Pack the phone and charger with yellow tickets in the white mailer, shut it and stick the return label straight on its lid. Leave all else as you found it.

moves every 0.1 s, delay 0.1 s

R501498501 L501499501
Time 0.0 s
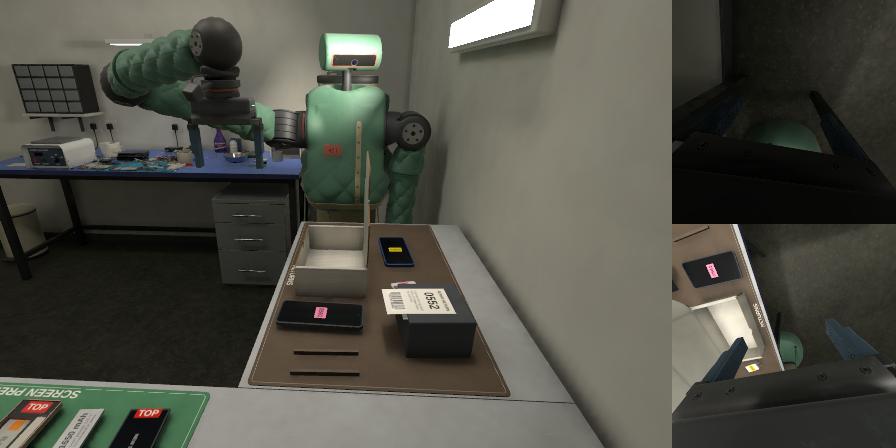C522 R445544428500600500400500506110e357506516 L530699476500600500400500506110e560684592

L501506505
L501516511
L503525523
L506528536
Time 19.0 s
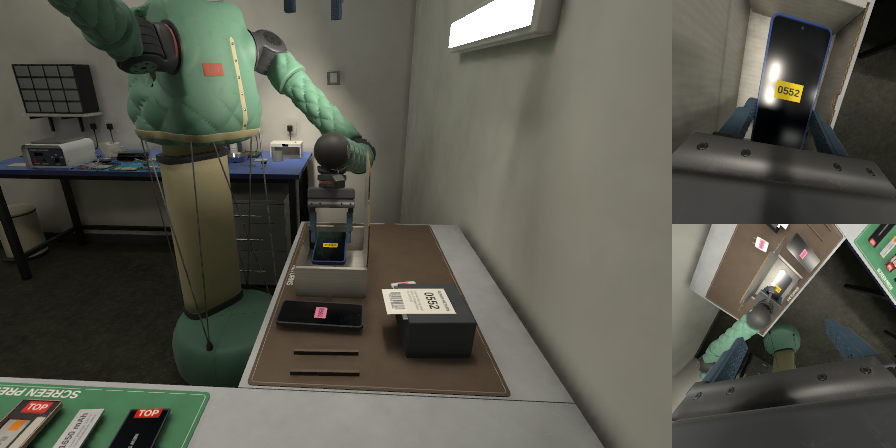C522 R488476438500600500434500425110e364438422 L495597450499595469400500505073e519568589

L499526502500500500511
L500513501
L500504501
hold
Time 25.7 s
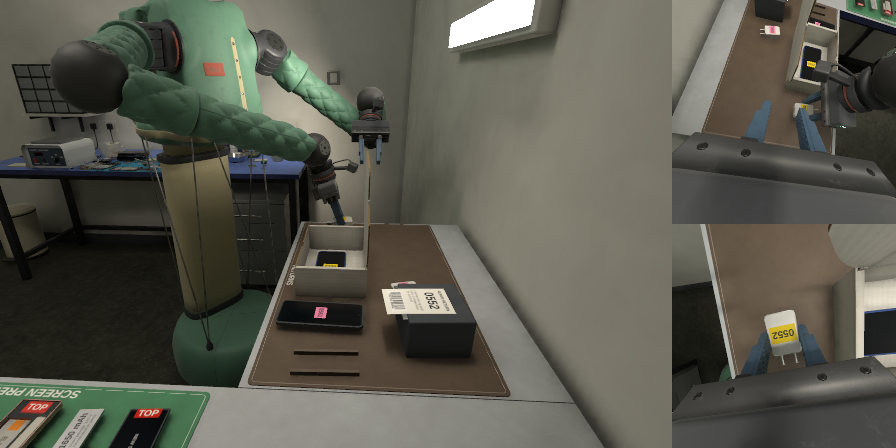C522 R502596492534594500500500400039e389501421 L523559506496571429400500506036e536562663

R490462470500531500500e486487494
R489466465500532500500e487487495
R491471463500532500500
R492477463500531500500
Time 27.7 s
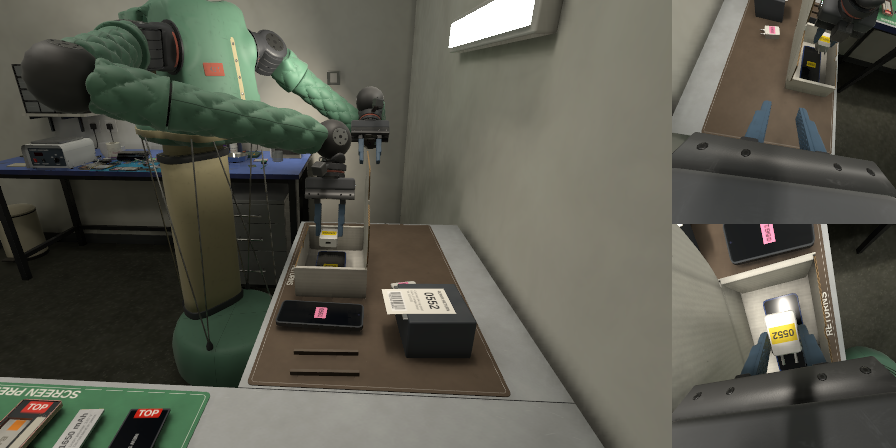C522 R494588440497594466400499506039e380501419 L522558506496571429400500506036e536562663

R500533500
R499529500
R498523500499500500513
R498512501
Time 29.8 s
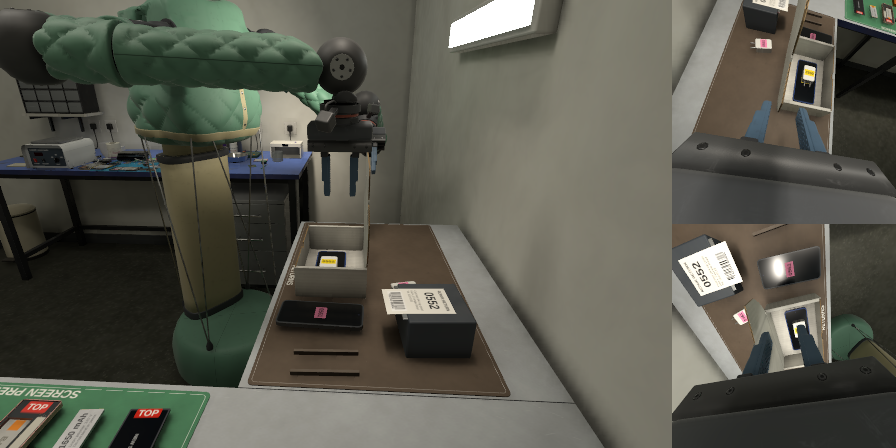C522 R503552410501600506400500505036e373490416 L517561487496571429400500506036e534567642

R529513491516500499500
R516511499510500499500
hold
R499498502
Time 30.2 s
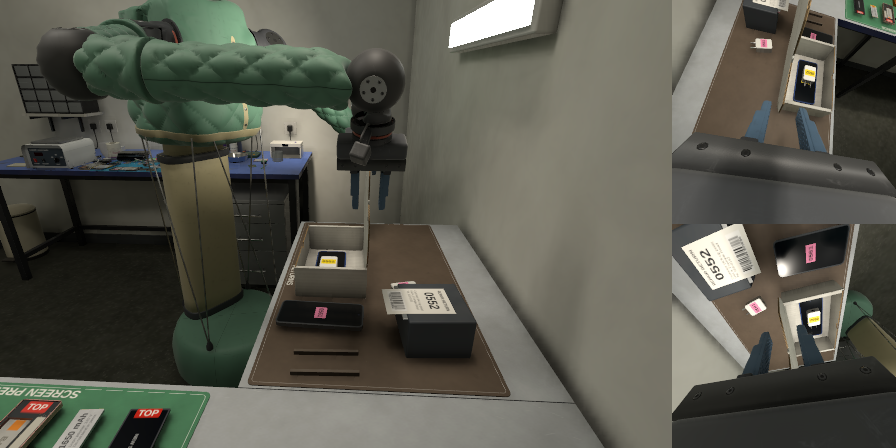C522 R513556405502597525400500506036e387495420 L518561486496571429400500506036e534567642

hold
hold
hold
R501500501 L501500501
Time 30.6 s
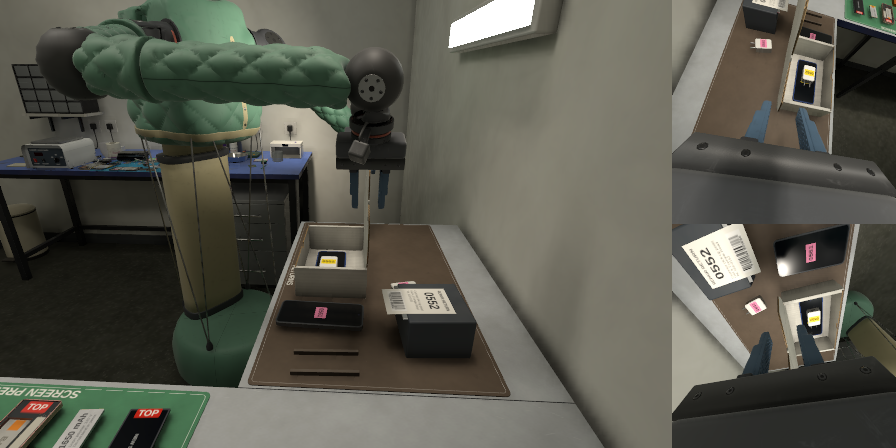C522 R513556405502597524400501506036e387495420 L517561487496571429400500506036e534567643

R502499502 L502499502
R501498502
hold
hold
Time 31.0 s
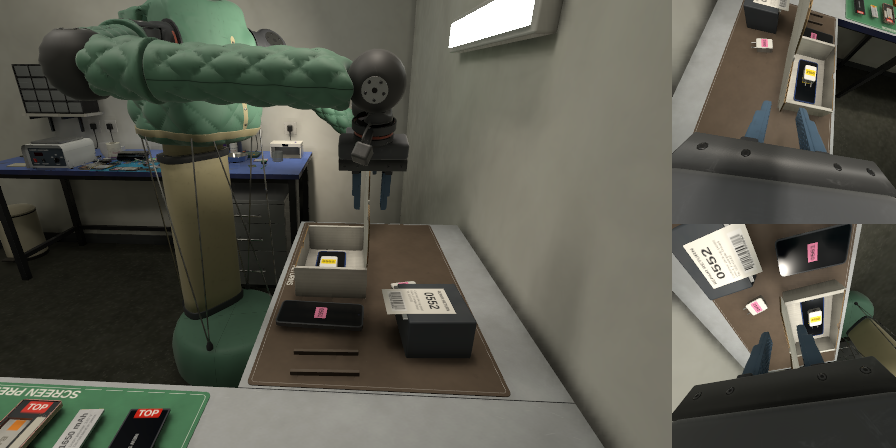C522 R514556405502597524400501506036e388495420 L518561487496571429400500506036e534567643

hold
R499509503500501501500 L499507493
R499519506 L498514486
R499525507 L498518481
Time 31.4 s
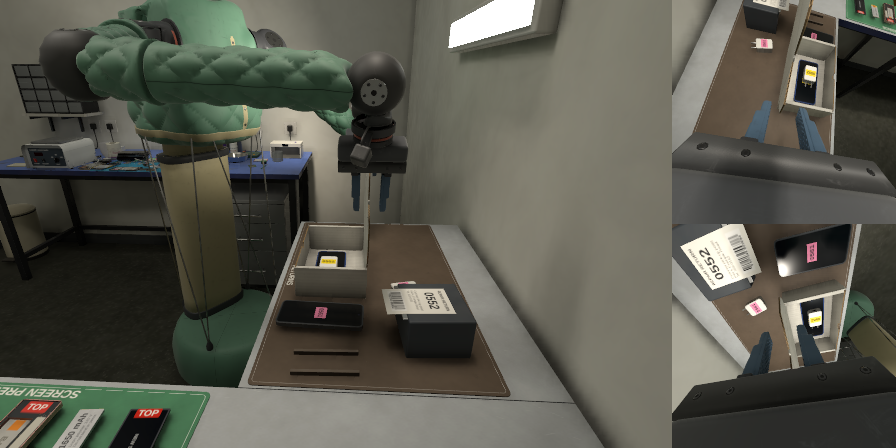C522 R513559406501597524400500506036e388496420 L518563485496571429400500506036e533567642

R499525507 L498518481
R499523507 L498516483
R499520508 L498515486
R499511506 L498508492
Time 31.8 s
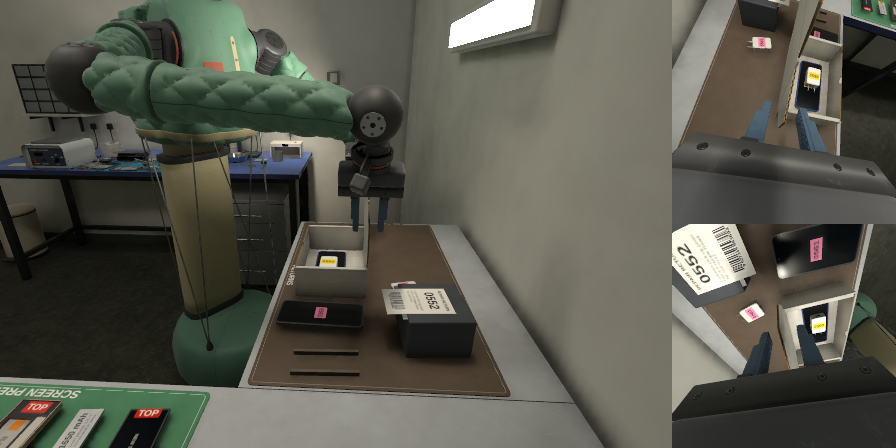C522 R513569408501597524400500506036e388501421 L517571477496571429400500506036e531570636

R500503503 L499503498
hold
R500498502500500500464 L500498502500500500464
hold
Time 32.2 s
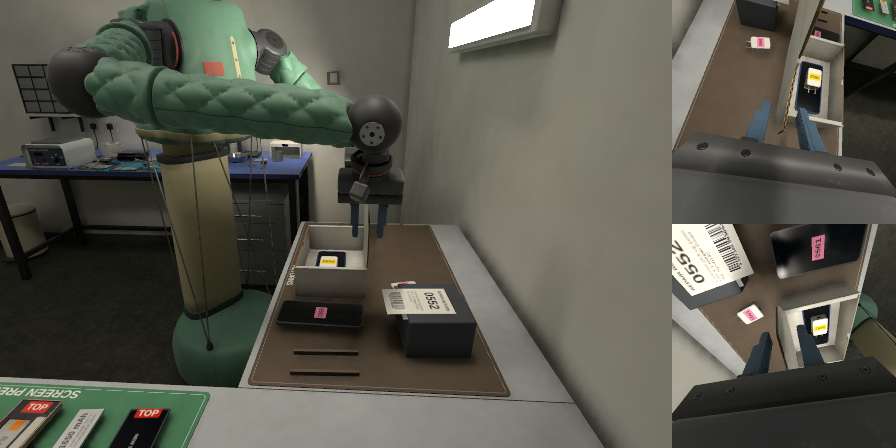C522 R513572409501597524400500506036e388503421 L517572475496571429400500506036e529572634

hold
L500499501
hold
hold
hold
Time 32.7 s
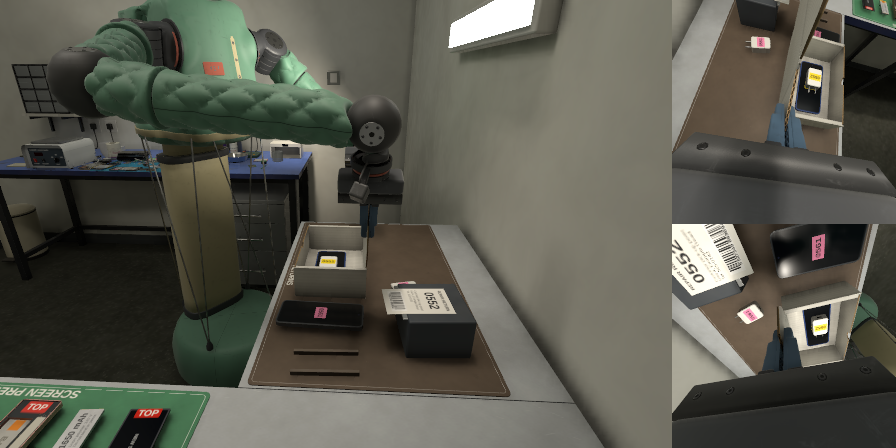C522 R513572409502597524400500506002e388503421 L517572475496571430400500506002e530571634

hold
R498497502 L499498501
hold
L498498502
R499497502
hold
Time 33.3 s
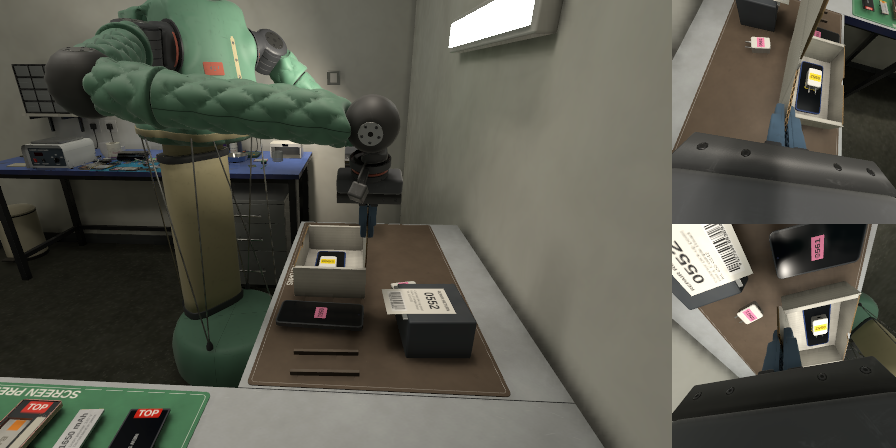C522 R513572409502597524400500506002e388503421 L517572475496571430400500506002e530571634

R499497501500501500500
R499497501500505500500 L499499501499495500500
R497497502500511500500 L497499501499489500500
R495498502500518500500e498501499 L495498501500482500500
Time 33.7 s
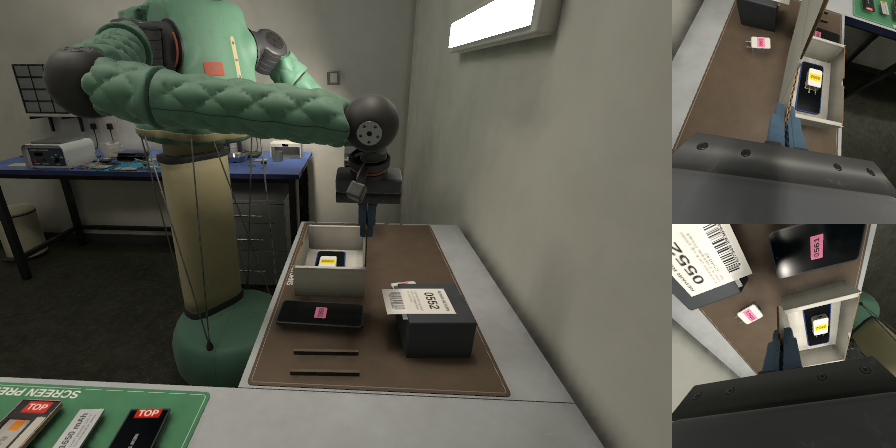C522 R513571409503597524400500509002e387503421 L517572475497571429400500504002e529572634

R493498502500523500500 L493498500500477500500
R493497503500526501500 L492498499500474500500
R493498504500528501500 L492499499500473500500
R494498504500528501500 L493499498500472500500
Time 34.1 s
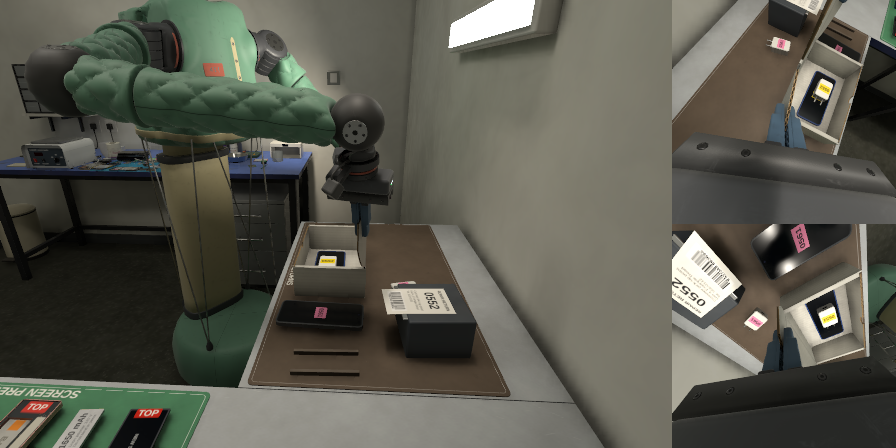C522 R511571410510597522408500538002e380502419 L515572475519570432404500473002e521580629

R494498505499528501500 L494500497500472500500
R495498506499528501500 L494499497500472500500
R495498506500528500500 L495499497500471500500
R496498507500528501500 L495499496500472499500e473507459
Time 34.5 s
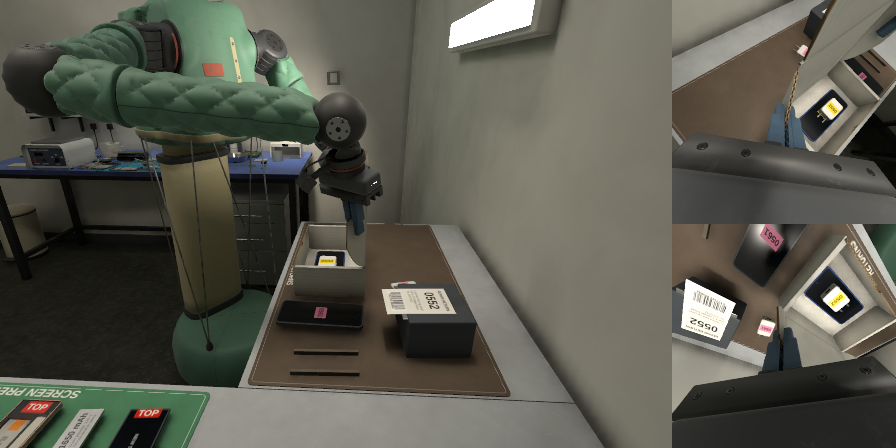C522 R508571411518597517430500571002e373502418 L512572474544571444421500438002e509588616

R496498507500528501500 L495499495500472499500e475503458
R497498508500529501500 L496499496500472500500e475501457
R497498508500528501500 L496499495500472500500e475500457
R497498508500527499500 L496499495500473498500
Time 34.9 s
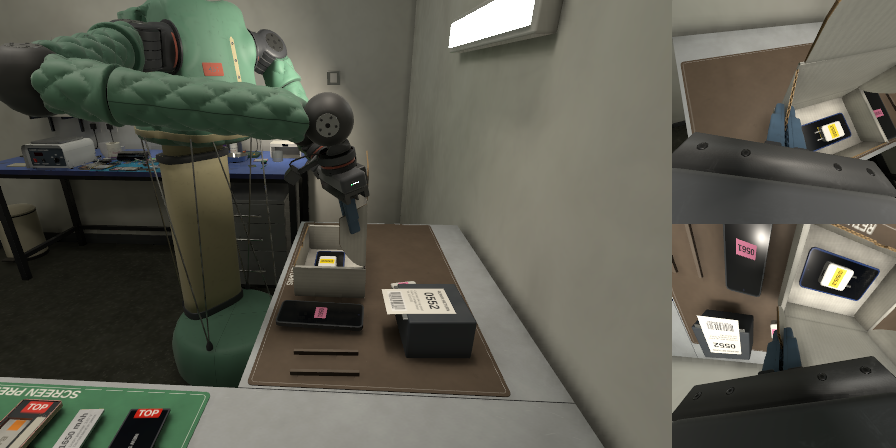C522 R507572414523597509464500593002e368501417 L510572472562571466452500412002e498591601

R496498508500526497500 L495500495500474495500
R493500508501523492500 L492501496499477491500e469502468
R490501507501519487500 L490503497498480487500e459508475
R486504506501515482500 L486506499497485482500e456514486
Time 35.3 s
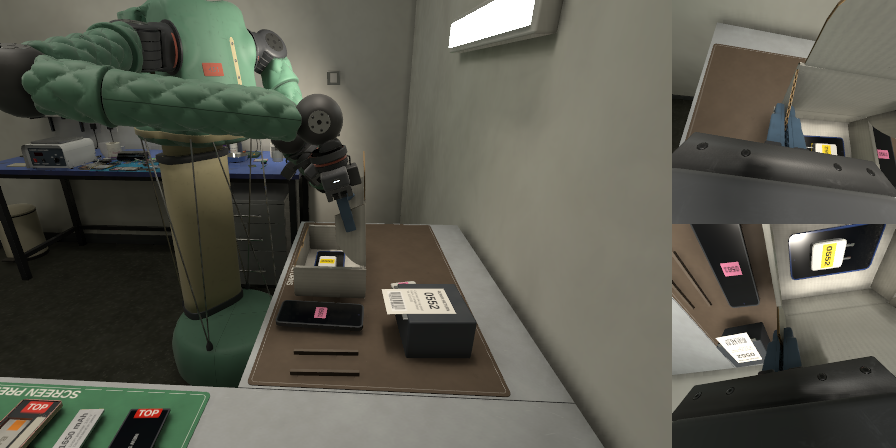C522 R505572416530595500499501600002e363502416 L508573469574566490487500401002e487591587

R485506505501510479500 L485507500497491479500e460515496
R485509504501505477500 L485510502498495477500e463516504
R486510503500502477500 L486511503498498476500e466515508
R488511502499500478500 L488513503499499477500e473513509
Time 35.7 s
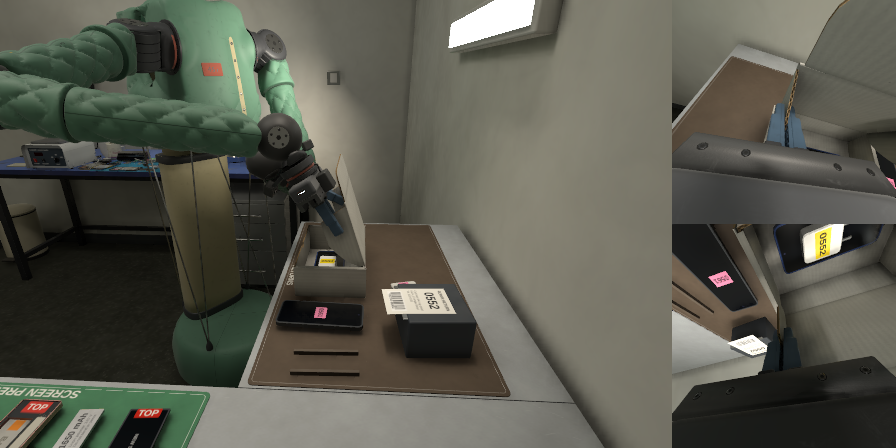C522 R500575418556583494515497599002e344508417 L503576469591542500501497400002e471598585

R490511502499500481500 L490512502499499480500e478510507
R492509501499500485500 L492510502500499484500e483507504
R495506502500500490512 L494507502500499489500e487504501
R497502502500500495500 L496504502500499494500e492501498
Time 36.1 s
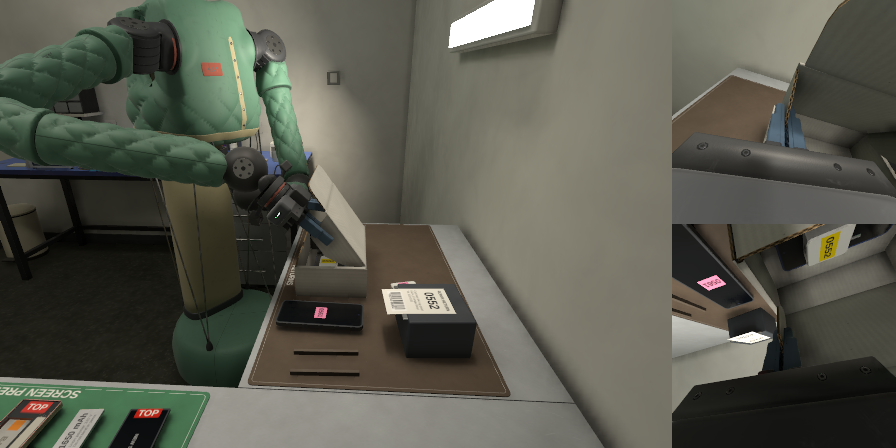C522 R496579418577563493514495599002e330516420 L499580469599515499500495400002e462603591

Le496499496
hold
R499498502
R489491503
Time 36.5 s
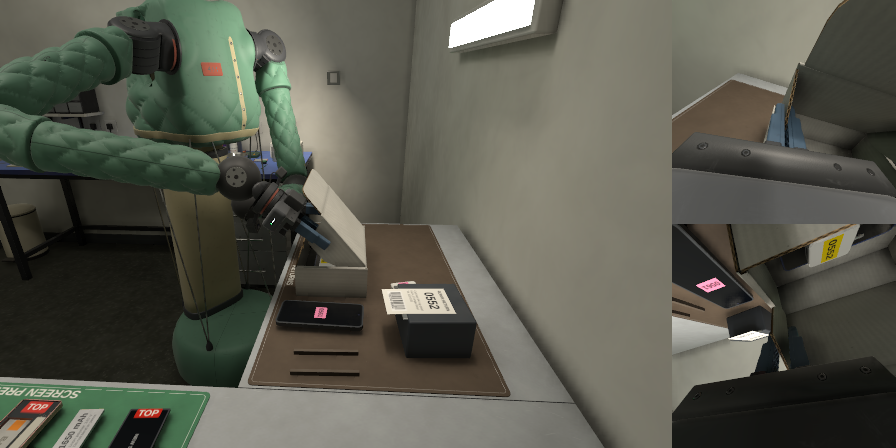C522 R495580418580560493513494599014e328518421 L498581469600510500501495400002e460603591

R477482504500500500540
R467474505502505503540 L499498501
R461470506504512508540e475482501
R460467511505518513531e481481500
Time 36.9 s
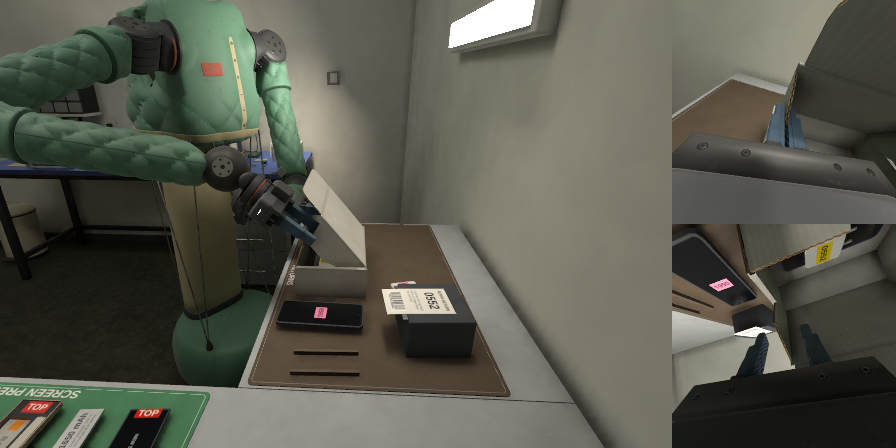C522 R486574418579561491516493598054e320514421 L498582469600510500501495400002e460603591

R461462515507522515500e488481499
R469460518508524516500e501483496
R477459520508525518500
R493461520508525519500
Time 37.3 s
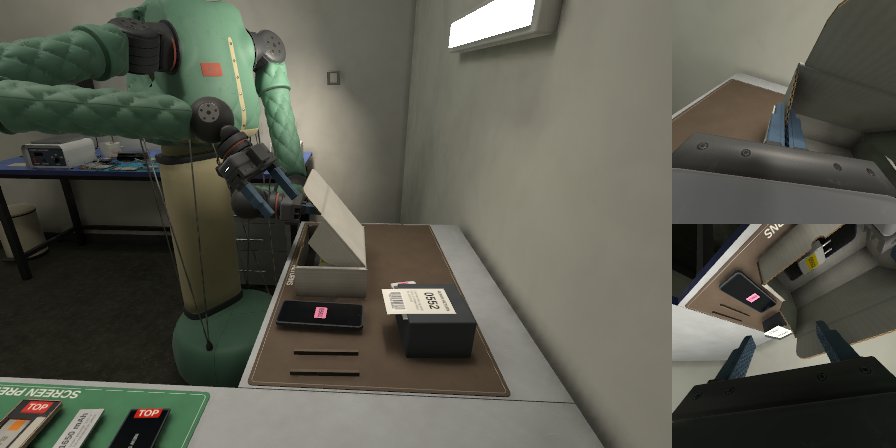C522 R471560423561576477545490589085e313506421 L497581469599510500501495400002e460604591

R507465520508525518500
R519471520509526518500
R527476521509526518500
R533482523508526518500
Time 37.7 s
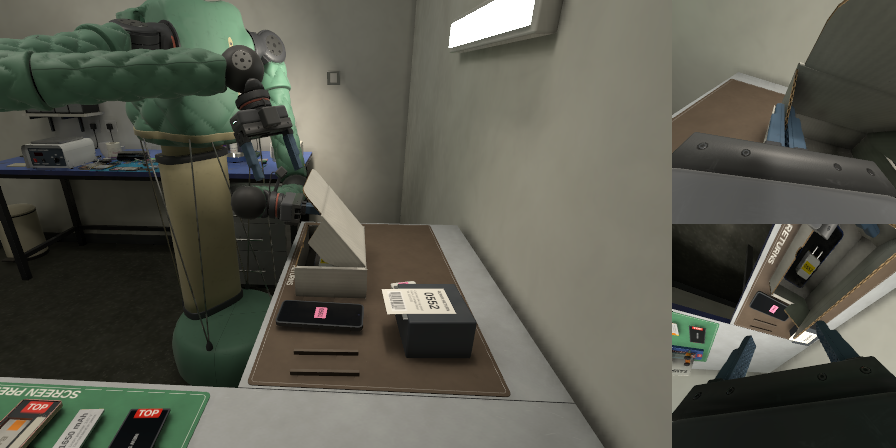C522 R471546431530591471575496566085e333503417 L498582469599510500501495400002e460604591

R535490525508525518500e586497502
R536502527508525518500e583488506
R537512529508525517500e580476509
R534524531508524517500e574468512
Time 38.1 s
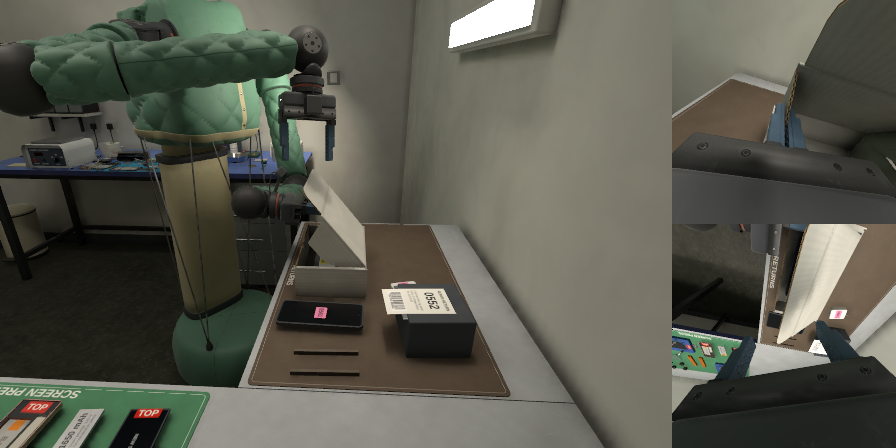C522 R486543440496597478593512534085e368500417 L498582469599510500501495400002e460603591

R531531532508525517500e571467516
R523529527507524516500e559478517
R514520521506520513500e544488515
R505510512504512507500e524497509
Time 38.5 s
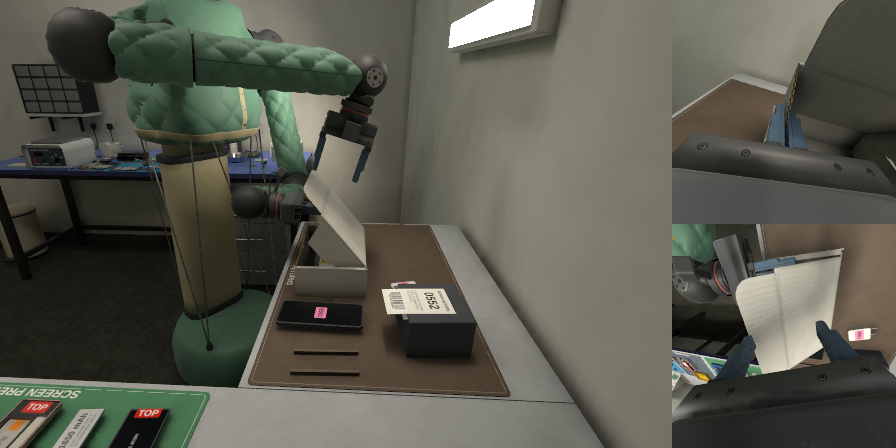C522 R499555452467594495594533503085e395487422 L498582469599510500500495400002e460603591

hold
R499498501500501500500
hold
R500499502
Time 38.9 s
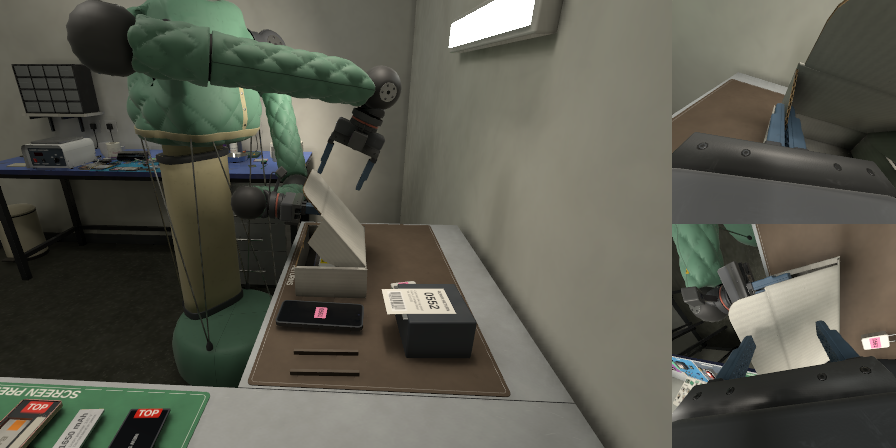C522 R500558454461592503592539494085e400486424 L498581469599510500501495400002e460603591

R494506503
R486514503
R481519502
R483521501500500499497
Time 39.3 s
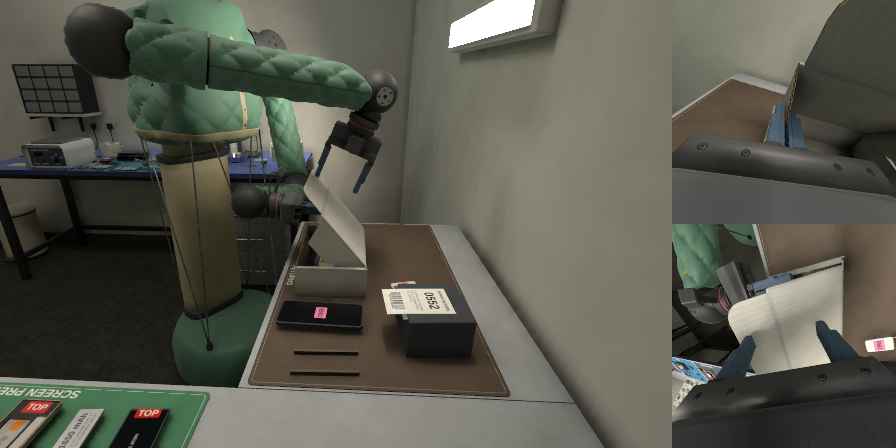C522 R497561455461592502592539494085e398487423 L498582469599510500500495400002e460603591

R489524501500500497500
R494526501500500495500
R499522501499500489487
R502515501498500485500 L501497502500500501512
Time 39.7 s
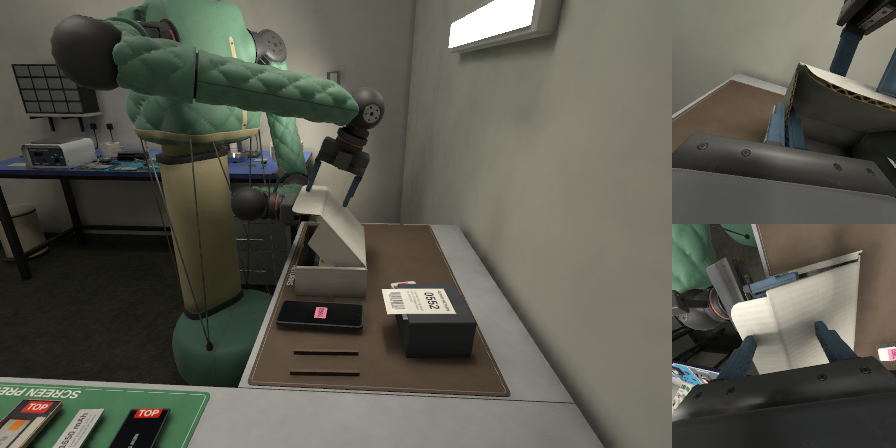C522 R493570455463593503593537494082e393492422 L497582469600509500500495400002e460603591

R502508501499500488500
hold
L500499501
L499499501
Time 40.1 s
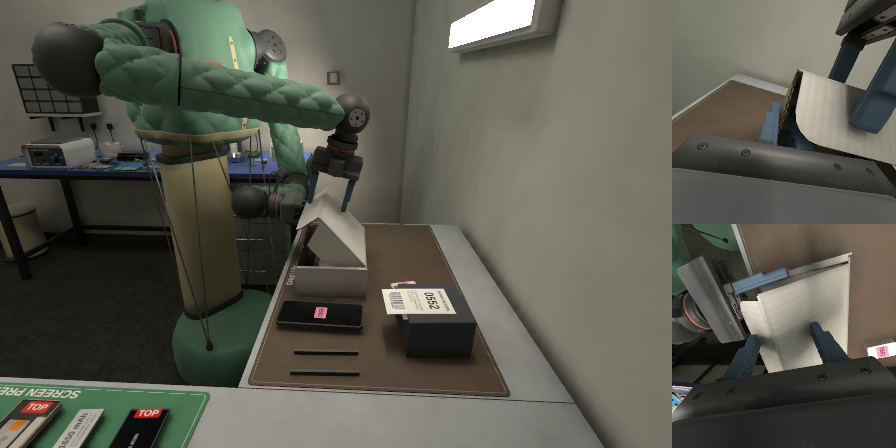C522 R493574455477597502597523493071e387494420 L497581469600509500500495400014e460603591

R501500501 L487498501e483503494
L472496502e474504493
R500499501499500498500 L461495507e480503497
R500499501499500498494 L461493516499500500540e491502503
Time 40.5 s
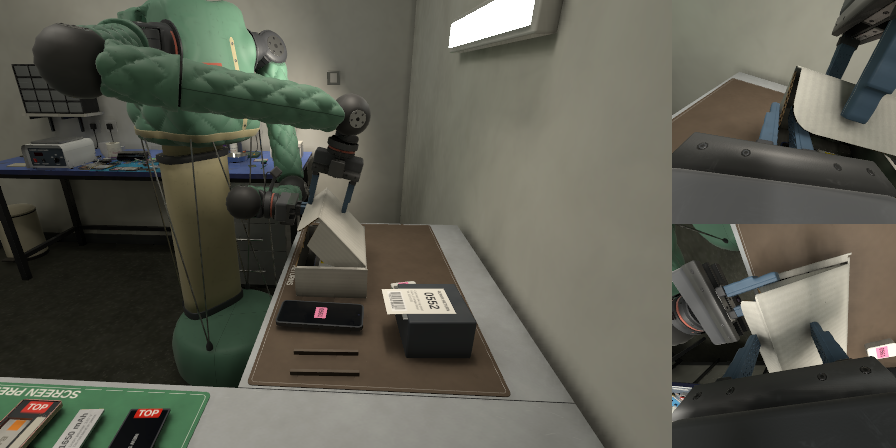C522 R493574455476597502597524493071e387494420 L492581469600510500500495400014e455605591

R500503501499500493500 L475494533499500500540e479512521
R500507501499500487490 L492492547500500500540e462519538
R498510501499500483500 L501489559500499500540e469519548
R497511502499500482497 L504484562500499499532
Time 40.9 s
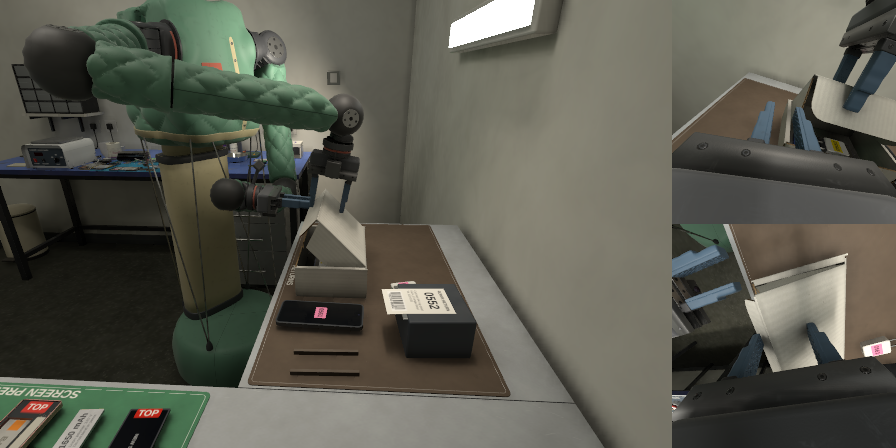C522 R493575455486599501599515493061e382495419 L482579481599510499500495400038e445610601

R497513501499500481500 L508483563
R498513501498500481500 L509482561
R497514501498500481500 L508484554e491507540
R497514501499500482500 L506487542e482505531
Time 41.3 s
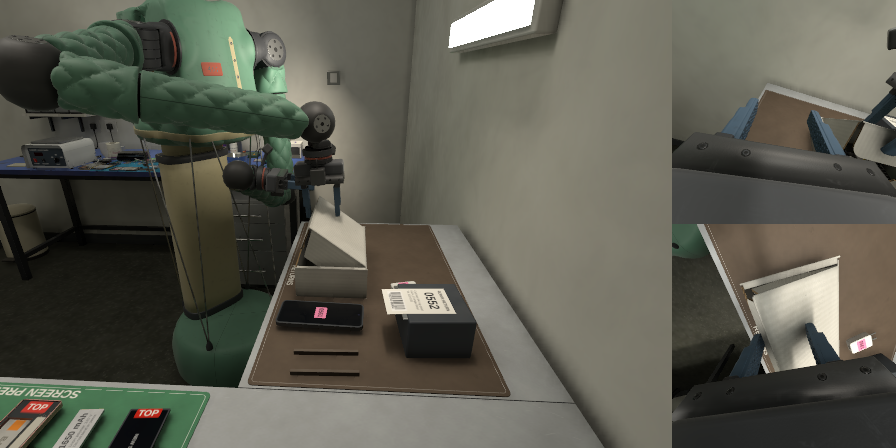C522 R491580455511599499599489493059e368500417 L484572506599510500500495400070e443615622

R495516501499500482500 L503492526e486503517
R494516501499500483529
R491513501 L501498502
R488509502500500498500e488503500
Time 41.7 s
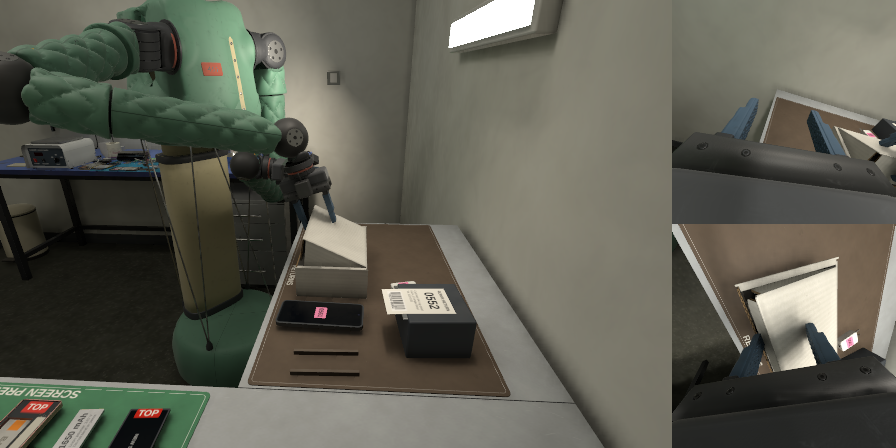C522 R489586455534594498594465494059e355506416 L486569517600510500500495400070e438616632

R491503503
R495500503
R496506502500500503500
R494514501500500504500
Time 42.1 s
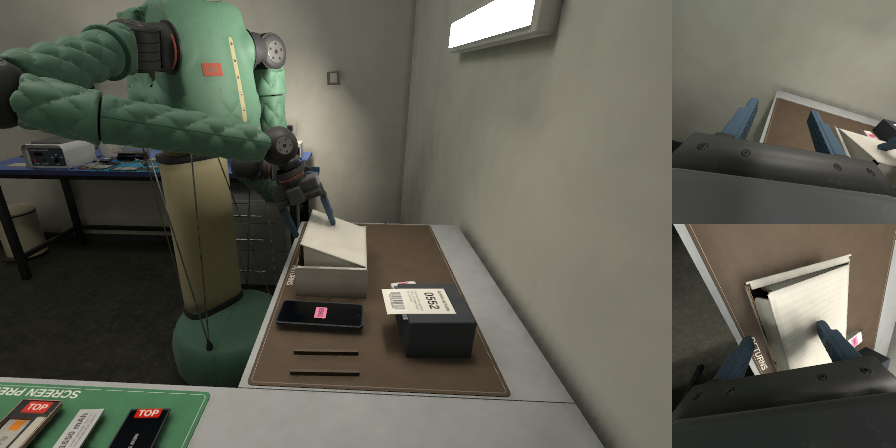C522 R486589455536593498593464494088e351507416 L486569517600510500501495400070e438616631

R494519501500500504500
R495519501500500503500
R498511501
R499504501
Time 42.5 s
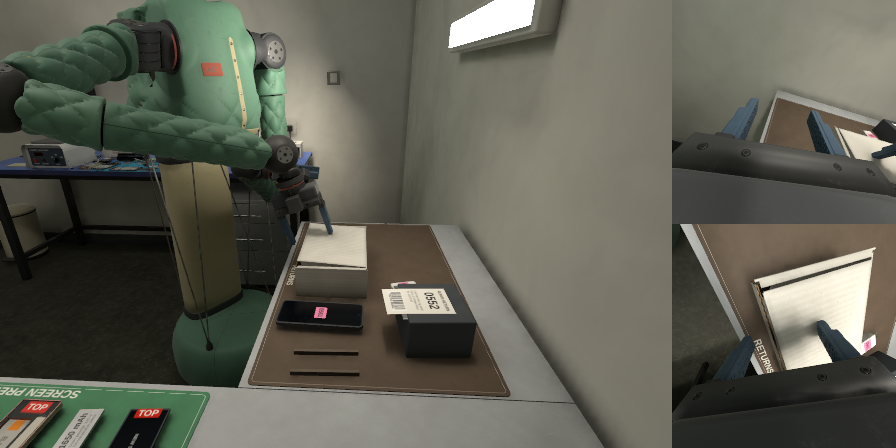C522 R484596455532595498594468494088e352509417 L486569517600510500501495400070e438616631

R500500501500500501500
hold
hold
R500485502e502491498
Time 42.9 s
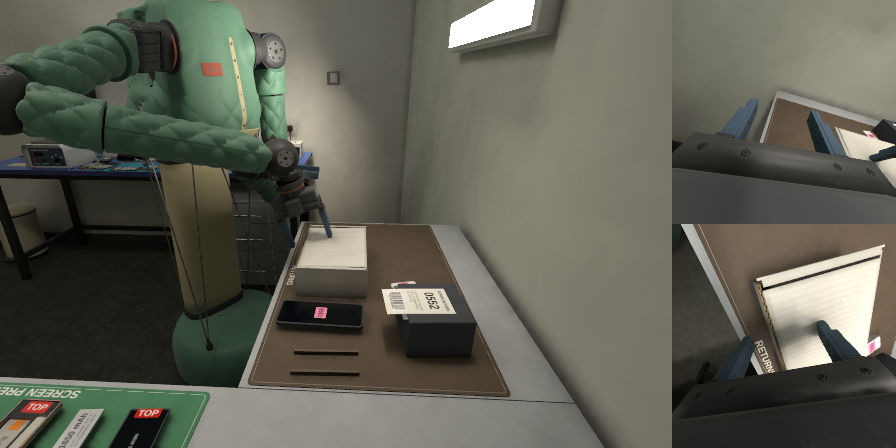C522 R483597455532595498595468494088e352510417 L486569517600510500501495400070e438616631

R500470500500500500460
R504461489499500495460
R507464477499499489460
R510469461500499486463e474491499
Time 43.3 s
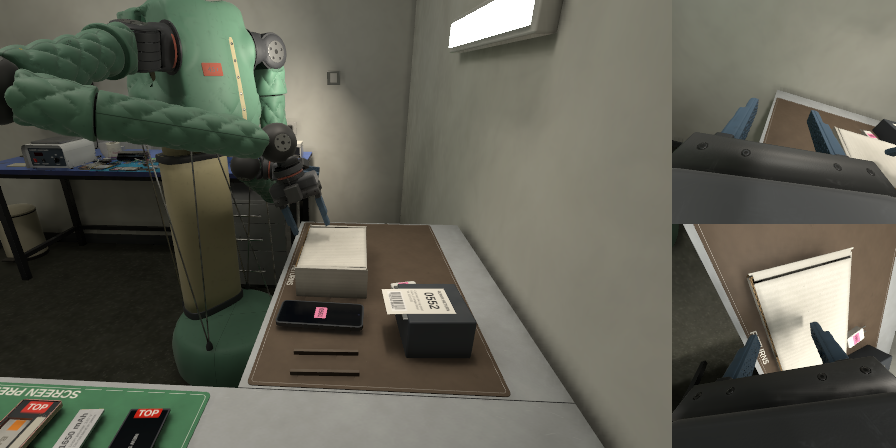C522 R484586452536593498593464494060e350505416 L486569517600510500501495400070e438616631

R511474449500499485500e475492500
R512479443500499485500e477497501
R511486443499499484500e479502502
R512494441499499481500e482507503
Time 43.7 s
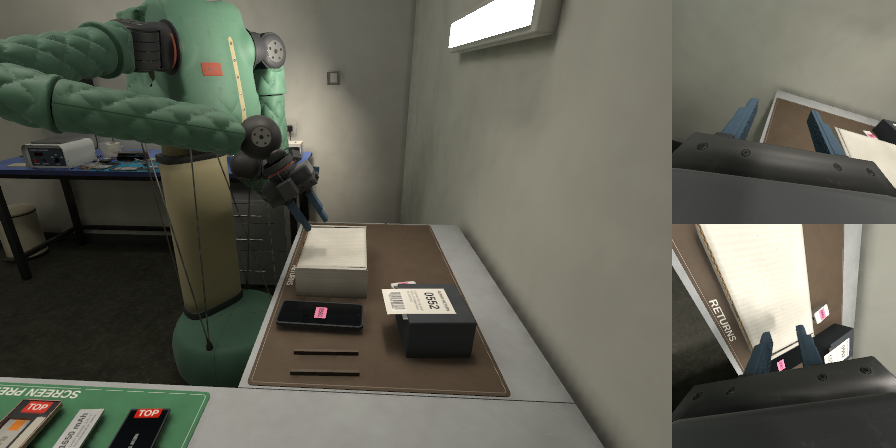C522 R489576431555584499584445496034e339502416 L486569517600510500501495400070e438616631

R513501443499498480500e488510503
R517510445499498481500e500516503
R521515449499499483500e513519502
R524516455499500486500e522522502
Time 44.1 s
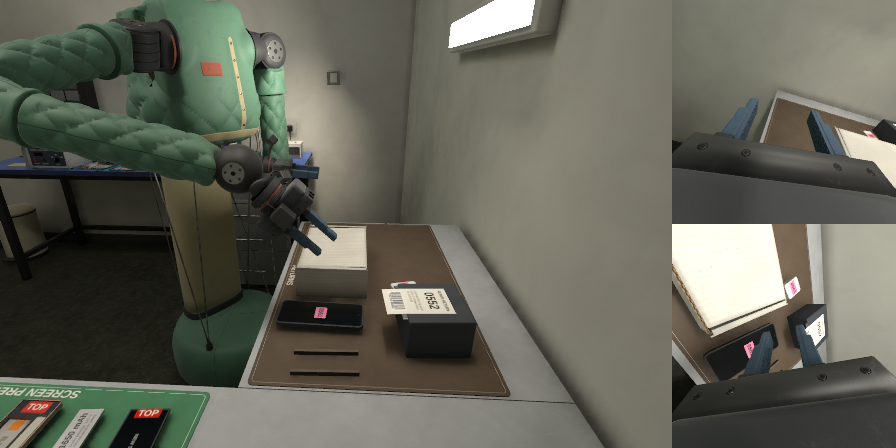C522 R495578407575566500566425498034e333505417 L486569517600510500501495400070e438616632

R525514460499500488500e524529504
R524512467499500489500
R523511472499499490500
R521508478500499489500
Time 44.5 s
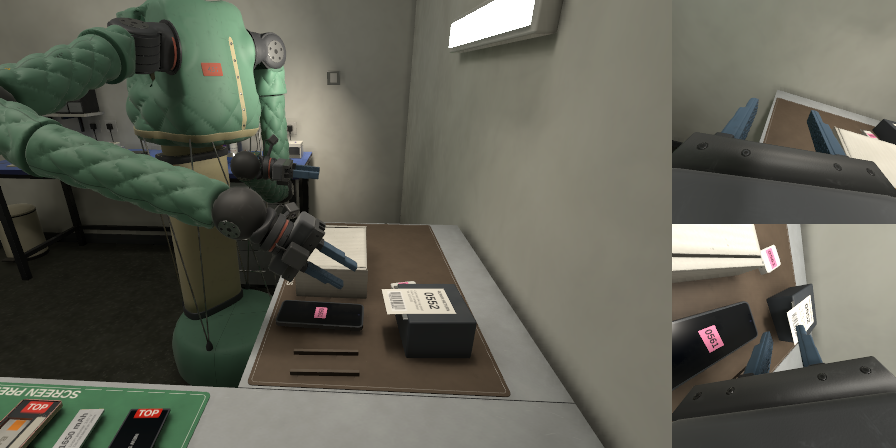C522 R505585390585553500553415499034e340515419 L486569517600510500501495400070e438616632

R519506484500499489500
R511504492500500492500
R504500499
hold
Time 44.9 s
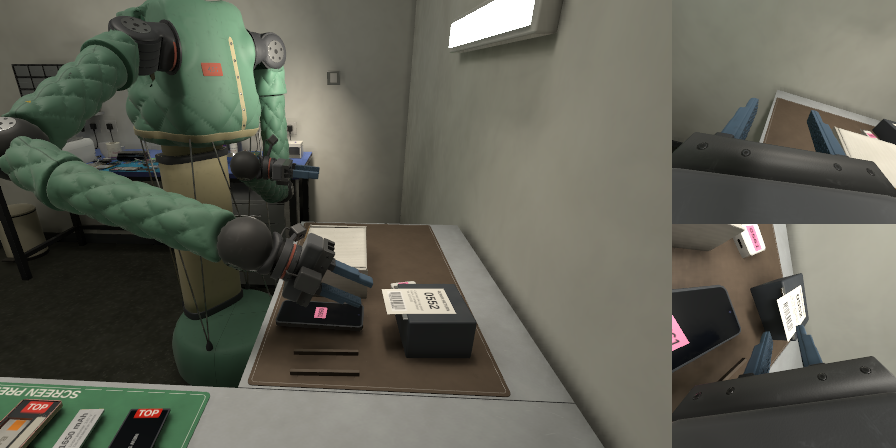C522 R511588383591542501542409500034e346532424 L486569517600510500501495400070e438616632

hold
hold
hold
R501498502
R501498503
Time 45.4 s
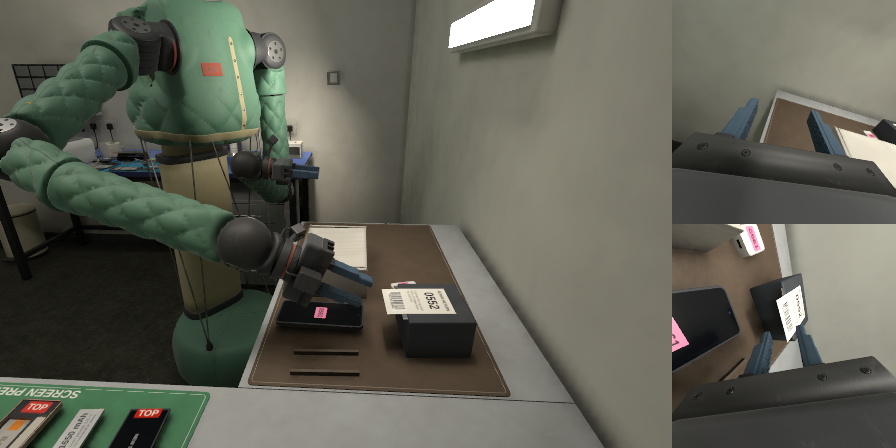C522 R511587383591542501542409500034e346533424 L486569517600510500501495400070e438616632

hold
hold
hold
R513500501499500500500
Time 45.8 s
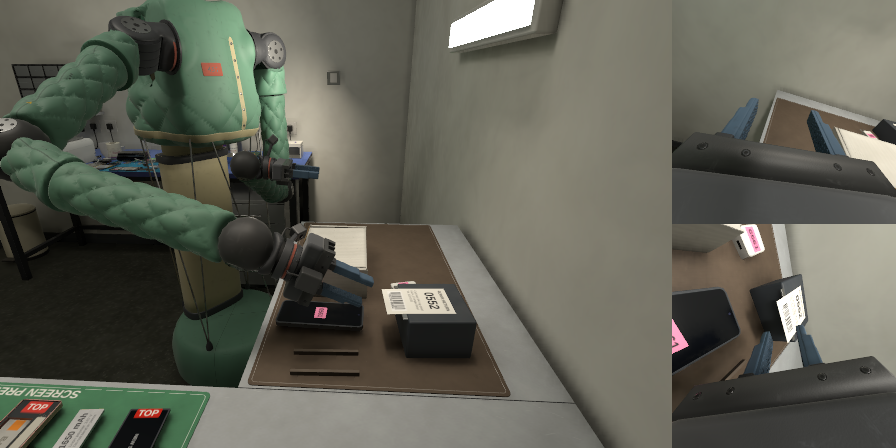C522 R512588383591542501542409500034e346533424 L486569517600510500501495400070e438616632

R525502501
R530502502
R524500502
R514498502
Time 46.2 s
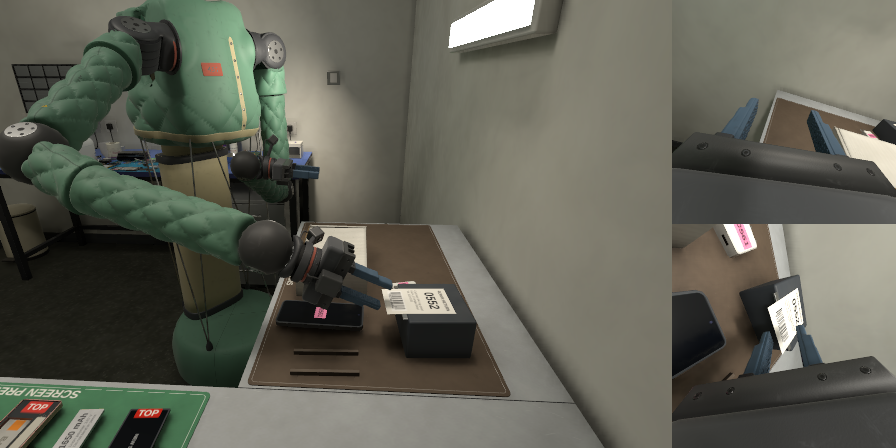C522 R521589383591542501542409500034e354535425 L486569517600510500501495400070e438616632

hold
hold
R499497502499501500466
hold
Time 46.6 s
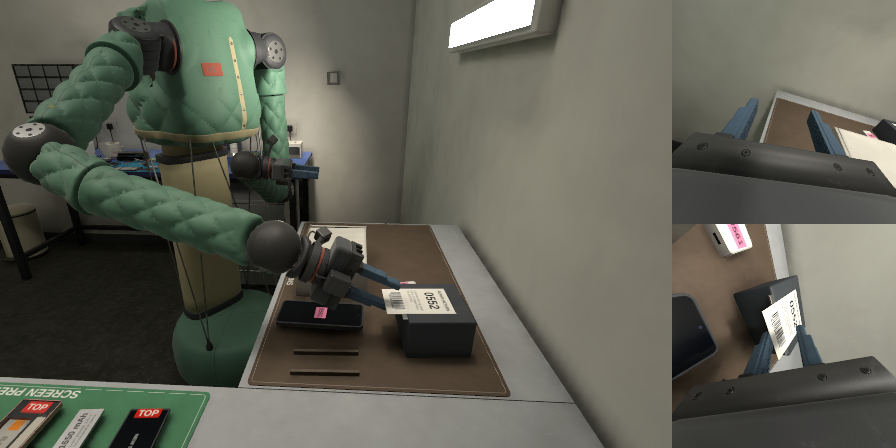C522 R523589383591542500542409500034e357535425 L486569517600510500501495400070e438616632

R501497502500500500500
R501497502
hold
hold
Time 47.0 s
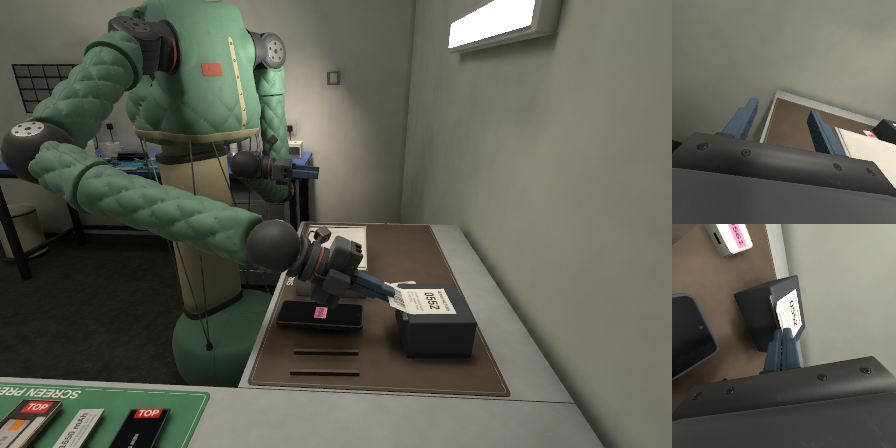C522 R523589383591542500542409500000e357535425 L486569517600510500501495400070e438616632

hold
hold
R504486502
R506474502
R510466502
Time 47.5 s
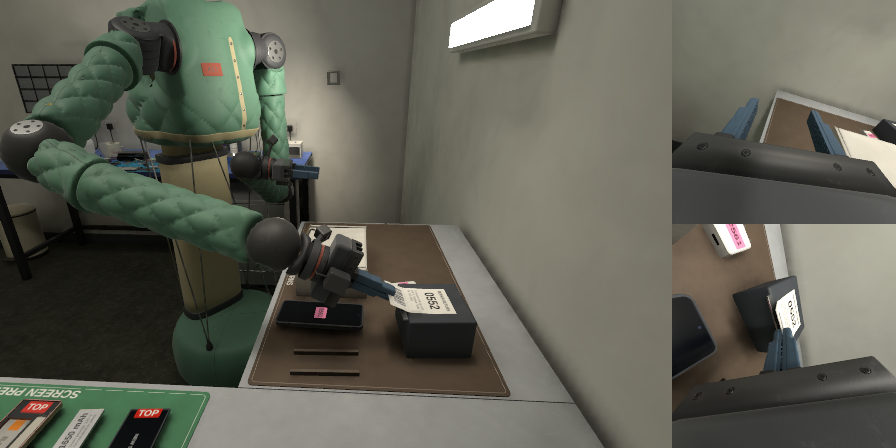C522 R523586383591542500542409500000e357534425 L486569517600510500501495400070e438616632

R510469502
R509468502
R507468505
R499469519500501500500
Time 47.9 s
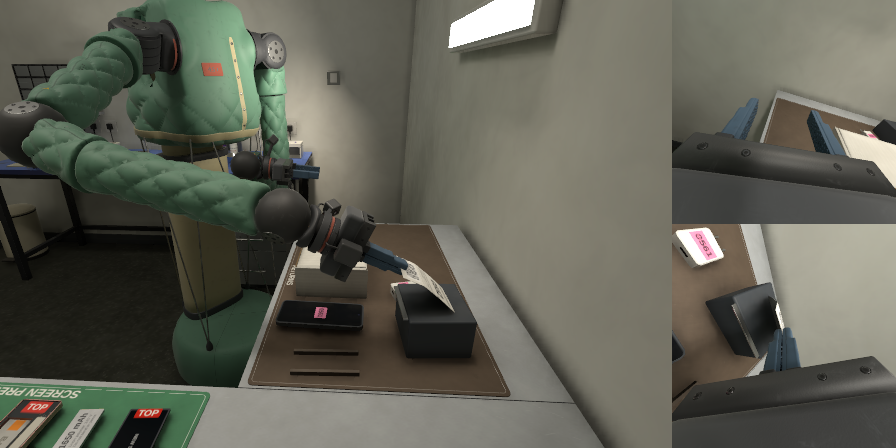C522 R528574383591542500542409500000e359525422 L486569517600510500501495400070e438616632

R489474533
R484479538499501500500
R484485537
R486489535500501501500e492477495
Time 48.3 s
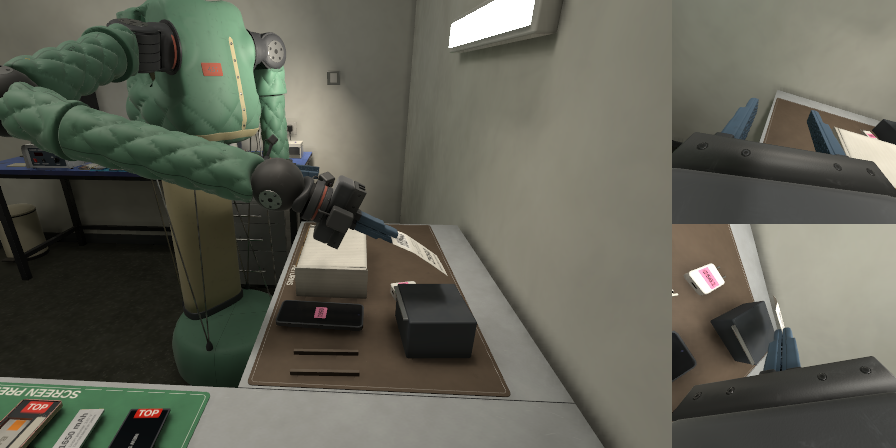C522 R523565395591542498542409500000e354510417 L486569517600510500501495400070e438616632

R486495533e486506501
R481501536e478530506
R474508542500501500500e471540510
R470511546500502499500e470540512
